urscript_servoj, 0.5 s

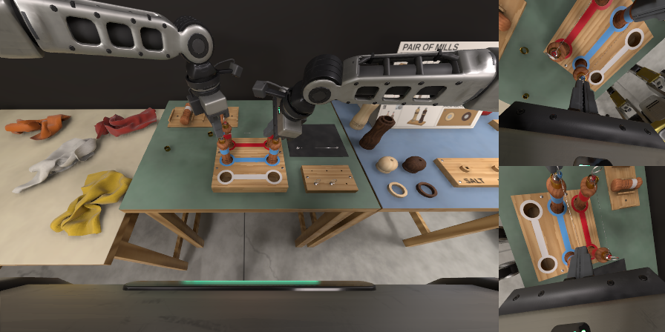R joints 92 38 -101 111 73 -56 -14, 465 -54 154, 33 34 -88, 94 -2 34, 0. L joints 105 27 -111 94 107 -73 0, 454 86 168, -3 -7 -100, -88 -48 6, 1. Torso joints 476. Base. Head 0 55. Camera 112 0 488, 57 0 -82, 0 -100 0
servoj([1.6119, 0.6640, -1.7592, 1.9453, 1.2756, -0.9832, -0.2360]) # right
rq_move(255) # right
servoj([1.8355, 0.4670, -1.9406, 1.6370, 1.8607, -1.2715, 0.0060]) # left
rq_move(252) # left
set_torso([0.476])
set_base([0.000, 0.000, 0.0000])
set_head([0.0005, 0.9586])

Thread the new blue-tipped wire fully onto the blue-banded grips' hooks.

servoj([1.6123, 0.6646, -1.7593, 1.9450, 1.2758, -0.9844, -0.2366]) # right
servoj([1.7788, 0.4382, -1.8658, 1.5904, 1.7963, -1.3696, -0.9850]) # left
rq_move(255) # left
